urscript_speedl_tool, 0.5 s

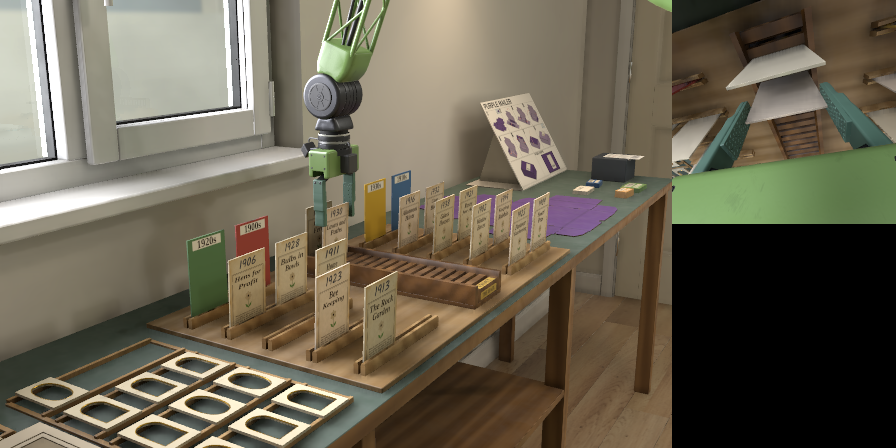R -7 362 1524, 0 100 0, 56 0 83, 89. Camera 489, 0 24 97, 100 2 0

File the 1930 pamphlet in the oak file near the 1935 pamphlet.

speedl(in_tool([0.000, 0.000, 0.000, 0.00, 0.00, 0.00]), a=5)
rq_move(0)
